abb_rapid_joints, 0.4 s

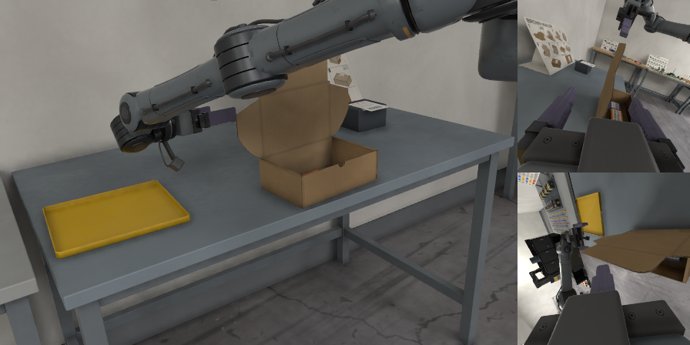R joints 92 56 -86 100 -50 26 160, 561 -143 1116, 18 74 -64, -15 -62 -77, 0. L joints 71 15 -98 19 -20 96 56, 641 114 988, -18 -98 -3, -97 18 14, 94. Torso joints 421. Base. Camera -137 846 1264, 62 -69 -37, -76 -65 -6
T_ROB_R: MoveAbsJ [92.4,55.7,-85.9,99.5,-49.7,25.8,159.7], vmax, fine, tool0;
T_ROB_R: g_MoveTo 0.0;
T_ROB_L: MoveAbsJ [70.7,15.2,-98.1,18.7,-19.6,96.2,55.9], vmax, fine, tool0;
T_ROB_L: g_MoveTo 93.8;
Set_torso [421.0];
Set_base [0.0,0.0,0.0];

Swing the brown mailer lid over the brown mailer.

T_ROB_R: MoveAbsJ [91.2,55.7,-86.2,99.3,-49.0,25.3,158.9], vmax, fine, tool0;
T_ROB_R: g_MoveTo 0.3;
T_ROB_L: MoveAbsJ [70.8,15.3,-98.1,18.8,-19.7,96.0,55.8], vmax, fine, tool0;
Set_base [0.1,0.1,0.0];
